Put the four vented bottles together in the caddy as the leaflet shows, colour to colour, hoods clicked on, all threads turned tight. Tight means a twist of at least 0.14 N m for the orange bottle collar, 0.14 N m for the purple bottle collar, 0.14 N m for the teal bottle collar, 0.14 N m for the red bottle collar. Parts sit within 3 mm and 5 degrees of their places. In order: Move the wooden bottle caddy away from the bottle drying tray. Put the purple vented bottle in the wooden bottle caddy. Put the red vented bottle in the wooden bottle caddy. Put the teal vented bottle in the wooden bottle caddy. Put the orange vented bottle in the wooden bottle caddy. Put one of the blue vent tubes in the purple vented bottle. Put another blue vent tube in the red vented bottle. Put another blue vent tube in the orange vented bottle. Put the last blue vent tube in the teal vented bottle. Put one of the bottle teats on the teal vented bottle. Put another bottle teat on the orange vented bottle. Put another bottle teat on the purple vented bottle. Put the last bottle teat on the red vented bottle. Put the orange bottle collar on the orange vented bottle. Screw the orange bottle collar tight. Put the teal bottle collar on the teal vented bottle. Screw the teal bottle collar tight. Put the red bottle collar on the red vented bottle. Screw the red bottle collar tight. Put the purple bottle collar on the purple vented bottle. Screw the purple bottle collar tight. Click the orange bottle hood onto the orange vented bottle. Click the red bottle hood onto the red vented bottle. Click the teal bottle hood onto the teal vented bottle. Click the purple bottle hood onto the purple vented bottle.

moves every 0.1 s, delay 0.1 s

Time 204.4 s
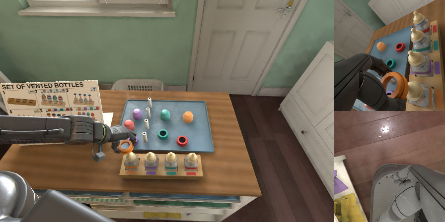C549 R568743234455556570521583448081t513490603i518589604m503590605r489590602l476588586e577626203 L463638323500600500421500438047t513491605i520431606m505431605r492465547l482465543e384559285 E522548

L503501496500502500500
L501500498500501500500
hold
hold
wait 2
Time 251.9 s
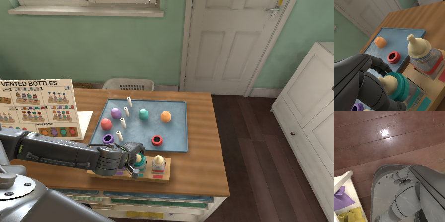C549 R568743233455556570521583448081t513490603i518589604m503590605r489590602l476588586e577626203 L472653319500600500462500408056t513495604i520427605m506426605r491466555l482467550e394577295 E522548

Lt500488500i500512500m500512500
Lt500497500i500501500m500501500
Lt501489499i500503500m499502499r500500499l501500499
L499501499t501479497i499507499m499506498r500500497l501500498
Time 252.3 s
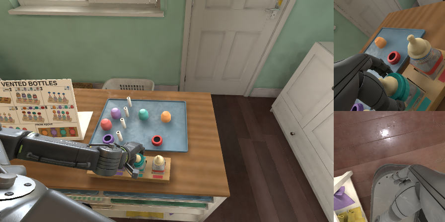C549 R568743233455556570521583448081t513490603i518589604m503590605r489590602l476588586e577626203 L472653319500600500462500408049t513492605i520430605m506430606r491466555l482467550e394577295 E522548

L500502499t502475496i499511499m499511497
L500503499t501477496i499512499l501500498
L500504499t501475495i499515498m500513497r500500498l501500498
Lr500500498
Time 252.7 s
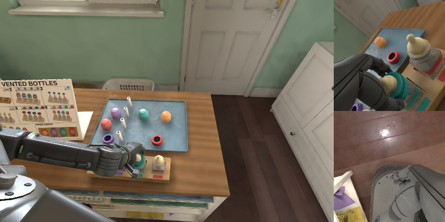C549 R568743234455556570521583448081t513490603i518589604m503590605r489590602l476588586e577626203 L472654319500600501462500408047t513490604i520431605m505431605r491466552l483467547e394578295 E522548

Lr500500498l500500498
Lt502475495i498514498r500500498l500500498
L499503499500501500500
L500503499500518500500r500499498l500499498
L499503499499540500500
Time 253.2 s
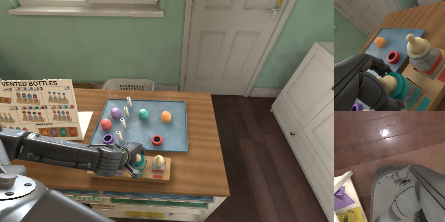C549 R568744234455556570521583448081t513490603i518589604m503590605r489590602l476588586e577627203 L472654319500600501460501408047t512490604i520431605m505431605r492466550l482467545e393577295 E522548

L499503499499557501500
L498503498499565500500m501512498r500499498l500499499
L498503501497562498500
L497503503494555498500
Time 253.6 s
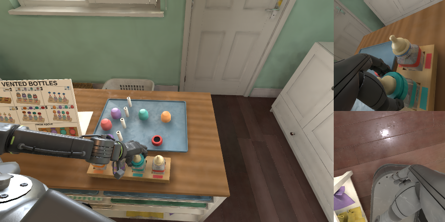C549 R568744234455556570521583448081t513490603i518589604m503590605r489590602l476588586e577627203 L471654318498600499414497450047t511489604i520430605m505430604r492465548l482466543e391569294 E522548

L499502501495560497500
L500502500502573497500
L501502500504580495500
L501503500502577495500
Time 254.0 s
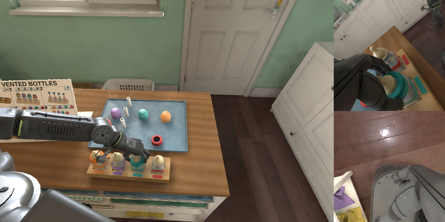C549 R568744234455555570521583448081t513490603i518589604m503590605r489590602l476588586e577627203 L471654319497600499402497521047t512489604i520430605m505430604r492465547l482465543e396569302 E522548

L501503500500561497500
L501503499499543499500
L501503499499531500500
L500503499500525501500
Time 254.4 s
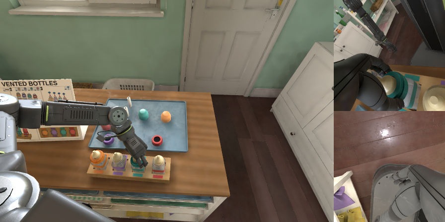C549 R568743234455556570521583448081t513490603i518589604m503590605r489590602l476588586e577626203 L472654319501600501436500577047t513490604i520431605m505430605r492465547l482465543e404573308 E522548

L500503499500523501500
L500503499500522500500
L500503499500522500500
L499503499500522500500
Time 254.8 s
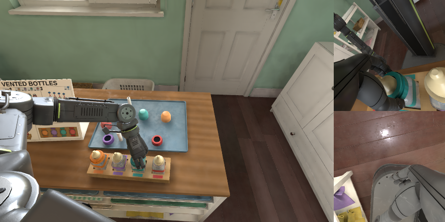C549 R568743234455556570521583448081t513490603i518589604m503590605r489590602l476588586e577626203 L472654319501600500459500591047t515490604i520431605m505431605r492465547l482465543e409575311 E522548

L499503499500522501500
L499503499500522501500t499475495r500499500
L499503499500522501500
L499503499500522500500
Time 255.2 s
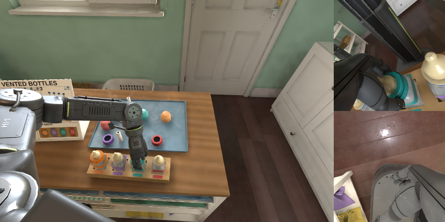C549 R568743234455556570521583448081t513490603i518589604m503590605r489590602l476588586e577626203 L472654319500600501483500598047t514490604i520431605m505431605r492464547l482465543e413576314 E522548

L500503499500522500500
L500503499500522500500
L499503499500522500500
L498503499500522501500t496475495
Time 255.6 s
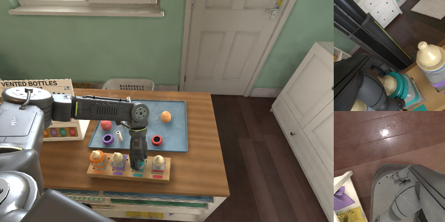C549 R568744234455556570521583448081t513490603i518589604m503590605r489590602l476588586e577626203 L472654319501600500507499600047t517490604i519431605m505432605r492464547l482465543e418576317 E522548

L498502499500519501500
L499500500500495500500t491474495
Lt489474495
L499500500500490499500t487474495m502510499
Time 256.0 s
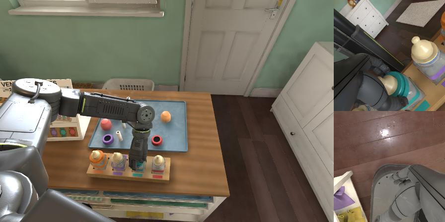C549 R568744233455556570521583448081t513490603i518589604m503590605r489590602l476588586e577626203 L472654319500600501516499599046t519490604i518431605m504432605r492464547l482465543e419573318 E522548

hold
hold
L500500499t495486498i500508500m501506499e497509496
L500499499t500499500i500501500m500501500e498507497
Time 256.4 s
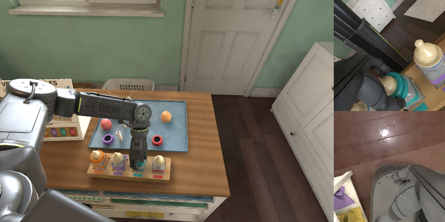C549 R568743233455556570521583448081t513490603i518589604m503590605r489590602l476588586e577626203 L472654319501600501510499599047t515490605i519431605m505431606r492464547l482465543e418573318 E522548

Lt500501500i500499500m500499500e500503499
L500496499t500501500i500499500m500499500
L500483499t499502500i500498500m500498500e500484504
L500469500500498500500t499502500i500498500m500498500e495472504
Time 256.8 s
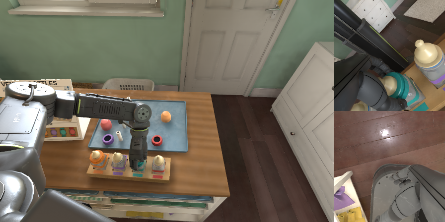C549 R568743233455556570521583448081t513490603i518589604m503590605r489590602l476588586e577626203 L472653319501600501511499599051t517493605i519429605m505429606r492464547l482465543e418573317 E522548

L501459502500487500500t498508500i500493500m500492500r500501502l500501502e489467501
L503458507499473500500t498506500i501494500m500494500r500501503l500501504e483473495
L508465517499464500500t497504500i501496500
L513476526499459500500r500501506
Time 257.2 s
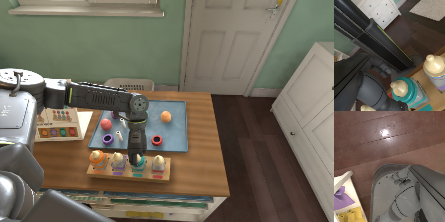C549 R568743233455556570521583448081t513490603i518589604m503590605r489590602l476588586e577626202 L472641321501600501493499600063t515499605i519423605m505423606r492465550l482466546e413563317 E522548

L516490534499458500500l500500501
L518502537499458500500l500500501
L518512537499458500500l500500501
L518518536500458500500r500500501l500500501e505507502
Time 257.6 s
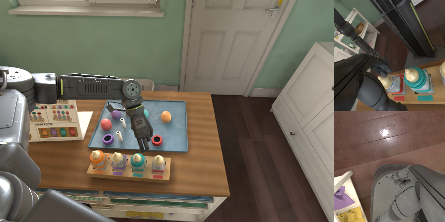C549 R568743233455556570521583448081t513490603i518589604m503590605r489590602l476588586e577626202 L478638332500600500447500585064t513499605i520422605m505423606r492466555l481466547e413564316 E522548

L517523534501458500500l501501503e507508503
L515526533501458500500l501501502e506510502
L514529531501458499500e506513501
L514531529501458499500e506512501
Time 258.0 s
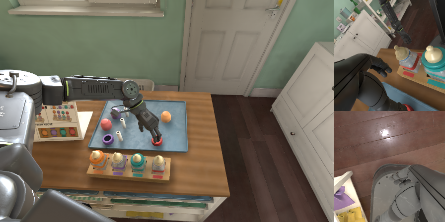C549 R568743233455556570521583448081t513490603i518589604m503590605r489590602l476588586e577626203 L484645343499600499414500550064t513499605i520422605m505423606r492466556l482467550e415567317 E522548

L512533526501459499500
L511534522501461500500
L508530515501467500500
L505524509501474499500
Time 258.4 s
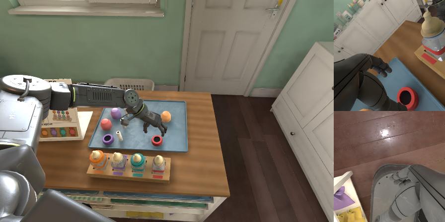C549 R568743233455556570521583448081t513490603i518589604m503590605r489590602l476588586e577626202 L488656352500600499400500506064t513499605i520422605m505423606r492466556l482467550e418571318 E522548

L502515503501484499500
hold
hold
hold
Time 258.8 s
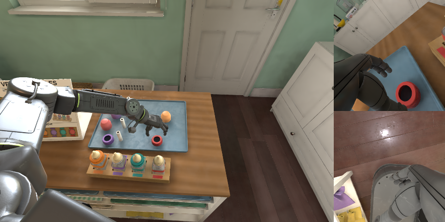C549 R568743233455556570521583448081t513490603i518589604m503590605r489590602l476588586e577626202 L489661354501600499401500488064t513499605i520422605m505423606r492466556l482467550e419572318 E522548

L500500500
hold
L500500499
L500505499
L500514498501499501500
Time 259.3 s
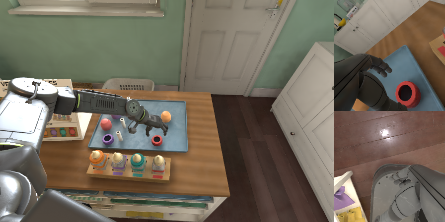C549 R568743233455556570521583448081t513490603i518589604m503590605r489590602l476588586e577626202 L489662354501600499401501488064t513499605i520422605m505423606r492466556l482467550e419573318 E522548

L500523499
L500528499
L500529499
L499525499
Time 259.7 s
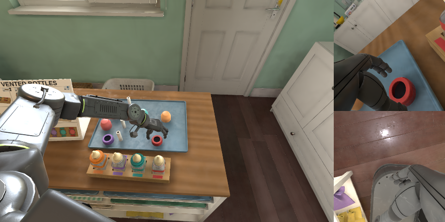C549 R568743233455556570521583448081t513490603i518589604m503590605r489590602l476588586e577626202 L489670354500600500401500487064t513499605i520422605m505423606r492466556l482467550e422579317 E522548

L499518498e508513499
L499510499
L500504499
hold
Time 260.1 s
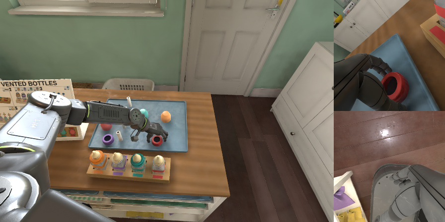C549 R568743233455556570521583448081t513490603i518589604m503590605r489590602l476588586e577626202 L489675354500600500401500487064t513499605i520422605m505423606r492466556l482467550e424582317 E522548

hold
Lt500498500i500503500m501503500
Lt500492500i500509500m501508500
Lt500489500i500512500m500512500
Lt500489500i500512500m500512500
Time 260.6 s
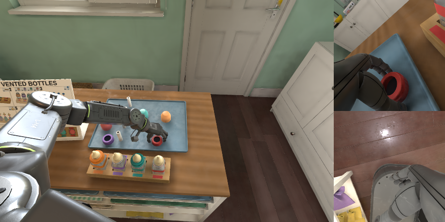C549 R568743233455556570521583448081t513490603i518589604m503590605r489590602l476588586e577626202 L489675354500600500401500487051t513493605i520430605m506429606r492466556l482467550e424582317 E522548

Lt500499500i500501500m500507500
Lt500491500i499503500m500502499r500500499
Lt501481498i499507499m500505498r500500497l500500498
Lt501474496i499511499m500509498
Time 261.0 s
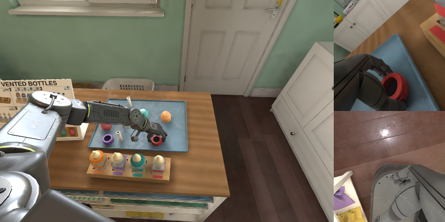C549 R568743233455556570521583448081t513490603i518589604m503590605r489590602l476588586e577626202 L489675354500600500401500487048t513492605i520431605m505431605r492466555l482467549e424582317 E522548

L500497499m500510498l501500498
L500486498500499500500t502475495i499514498m500513497r500500498l501499498
L499472496500497500500r500500498
L496455489500493500500i498515498r500500498l500500498
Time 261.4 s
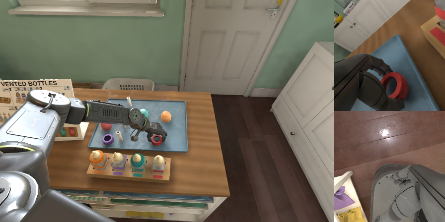C549 R568743233455556570521583448081t513490603i518589604m503590605r489590602l476588586e577626202 L489671353500600500401500486047t513491605i521431605m505431605r492466552l483467547e422579317 E522548

L492444479500490500500
L488442468500489500500r500500498l500500498e473437497
L486445460499489500500e462455483
L484450453498489499500e447484464
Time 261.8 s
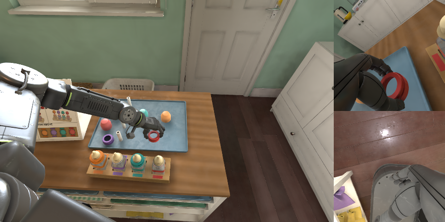C549 R568743233455556570521583448081t513490603i518589604m503590605r489590602l476588586e577626202 L485653345499600501403500474047t513491605i520432605m505431605r492466550l482467545e413560317 E522548

L482452449499488499500r500499498l500499499e442501452
L479456446500488500500
L478460446501488500500
L481471451500489500500
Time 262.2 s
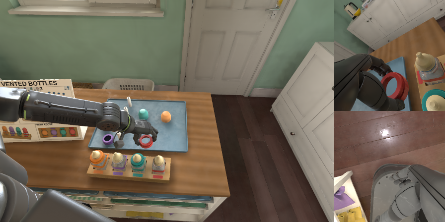C549 R568743233455556570521583448081t513490603i518589604m503590605r489590602l476588586e577626203 L479639328500600500408500461047t513491605i520432605m505431605r492465548l482466544e394560300 E522548

L485482460500492500500r499499499l500499499
L490491474500495500500
L495497486
hold
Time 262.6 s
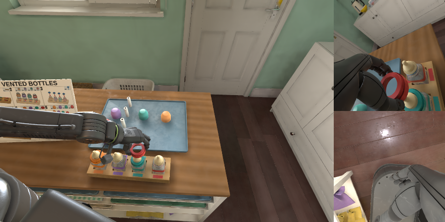C549 R568743234455556570521583448081t513490603i518589604m503590605r489590602l476588586e577626203 L474634318500600501411501455047t513491605i520432605m505431605r491464547l482465543e387559291 E522548

hold
hold
L500499499
B499500493
B498499477
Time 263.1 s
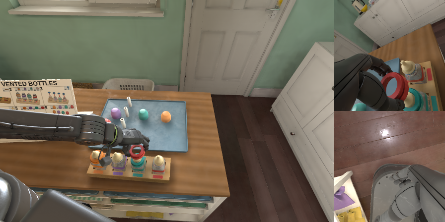C549 R568743233455556570521583448081t513490603i518589604m503590605r489590602l476588586e577626202 L474634318500600501411501454047t513491605i520432605m505431605r491464547l482465543e388559291 E522548

B497498460
B496497451
B495497452
B496498462
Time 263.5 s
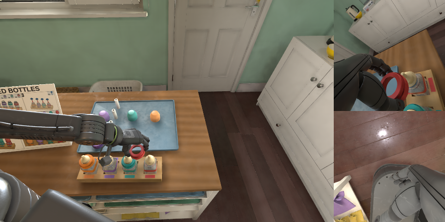C549 R568743233455556570521583448081t513490603i518589604m503590605r489590602l476588586e577626201 L474634318500600501411501454047t513491605i520432605m505431605r491464547l482465543e389559292 E522548

B498499479
hold
hold
hold
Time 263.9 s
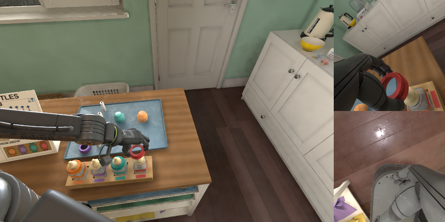C549 R568743234455556570521583448081t513490603i518589604m503590605r489590602l476588586e577626203 L474634318500600501411501454047t513491605i520432605m505431605r491464547l482465543e387559291 E522548

hold
Lt503475496m500512498r500499500
hold
hold
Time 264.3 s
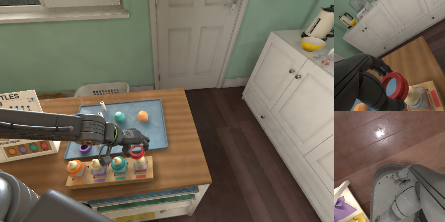C549 R568743234455556570521583448081t513490603i518589604m503590605r489590602l476588586e577626203 L474634318500600501411501454047t513491605i520432605m505432605r491464547l482465543e387559291 E522548

L500506500
L500514501
L500526500
L500534500
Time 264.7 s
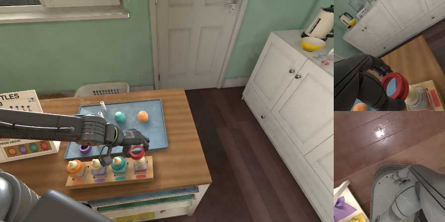C549 R568743234455556570521583448081t513490603i518589604m503590605r489590602l476588586e577626203 L474637318500600501411501454047t514492605i520432605m505432605r491464547l482465543e389560293 E522548

L501534499
L500528499
L500517498500500500500
hold
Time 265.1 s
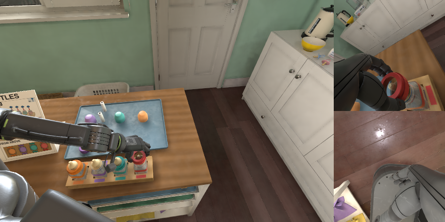C549 R568743233455556570521583448081t513490603i518589604m503590605r489590602l476588586e577626203 L474648318500600500411500455047t514492605i520432605m505432605r491464547l482465543e392563297 E522548

hold
L500500499
hold
hold
L500500499
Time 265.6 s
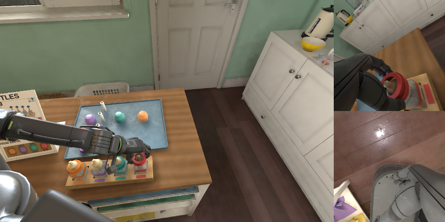C549 R568743233455556570521583448081t513490603i518589604m503590605r489590602l476588586e577626203 L474649318500600500411500454047t514492605i520432605m505432605r491464547l482465543e392564297 E522548

L500502500t501474495
L500503500
L501504500
L500505499
L500505499
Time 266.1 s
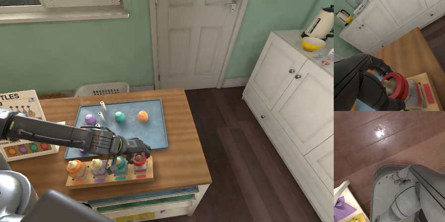C549 R568743233455556570521583448081t513490603i518589604m503590605r489590602l476588586e577626203 L474650318500600500411500455047t514491605i520432605m505432605r491464547l482465543e393564298 E522548

L499505498
L499505498
L499505499
L500499499
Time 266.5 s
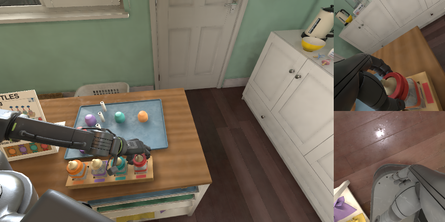C549 R568743234455556570521583448081t513490603i518589604m503590605r489590602l476588586e577626203 L474652318500600500411500455047t513491605i520432605m505432606r491464547l482465543e393565298 E522548

hold
hold
hold
hold
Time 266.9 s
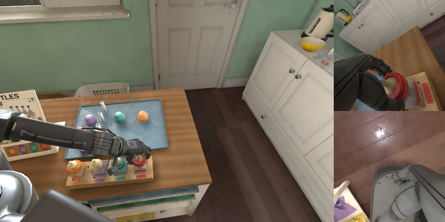C549 R568743233455556570521583448081t513490603i518589604m503590605r489590602l476588586e577626203 L474651318500600500411500454047t513491605i520432605m505432606r491464547l482465543e393565298 E522548

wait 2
L499501499
hold
L499503499
L499504499
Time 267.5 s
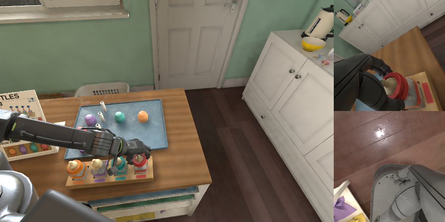C549 R568743234455556570521583448081t513490603i518589604m503590605r489590602l476588586e577626203 L474651318500600500411500454047t513491605i520432605m505432606r491464547l482465543e393565298 E522548

L499505499
L499506499
L500500500
L499499500
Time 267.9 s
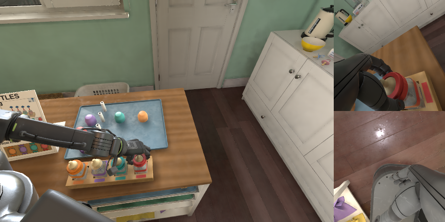C549 R568744234455556570521583448081t513490603i518589604m503590605r489590602l476588586e577627203 L474652318500600500411500455047t512491604i520432605m505432606r491464547l482465543e393565299 E522548

hold
hold
hold
hold
